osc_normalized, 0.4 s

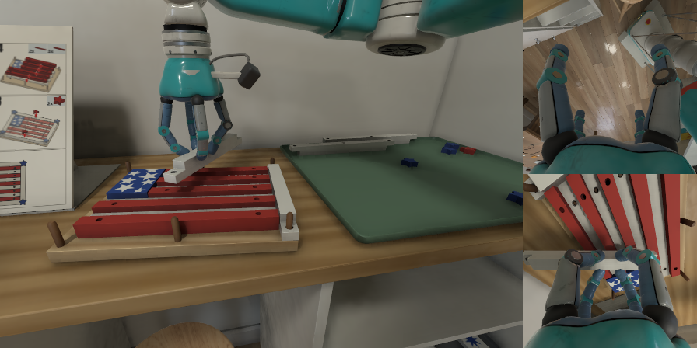R 484 -195 88, 1 0 -100, 24 97 0, 25, tips 0 -19 122, 19 0 122, 0 20 122, -20 0 123. L 332 248 203, 0 0 -100, 0 -100 0, 126, tips 0 73 123, 73 0 123, 0 -73 123, -73 0 123. Base. Head -38 24. Camera 150 -57 202, 72 -56 -41, -62 -79 0

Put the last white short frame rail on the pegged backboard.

[0.078, 0.592, -0.015, -0.010, -0.004, 0.471, 0.84, 0.000, 0.000, 0.000, 0.006, 0.000, 0.006, -0.006, 0.003, 0.000, 0.000, 0.000, 0.000, 0.000, 0.000, 0.000, 0.000, 0.000, 0.000, -1.00, 0.000, 0.000, 0.000, 0.000, 0.000, 0.000, 0.000, 0.000, 0.000, 0.000, 0.000, 0.000, 0.000, 0.000, 0.000, 0.000, 0.000]
